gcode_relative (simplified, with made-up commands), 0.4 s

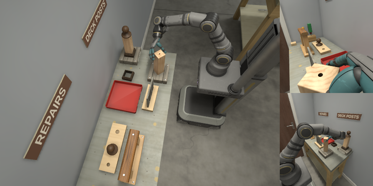R 477 81 1008, -54 55 -64, 71 70 0, 81, tips 13 -11 103, 18 88 105, 4 89 105. Base. Camera 389 792 1879, 16 -42 -89, -97 -21 -8

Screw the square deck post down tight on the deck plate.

G91 G1 X0.3 Y0.4 Z0.1 A0.0 B0.0 C-0.4 S64.5
M100 (thumb) -0.6 14.8 0.5
M100 (index) 0.1 -11.7 1.8
M100 (middle) 0.0 -10.2 0.0
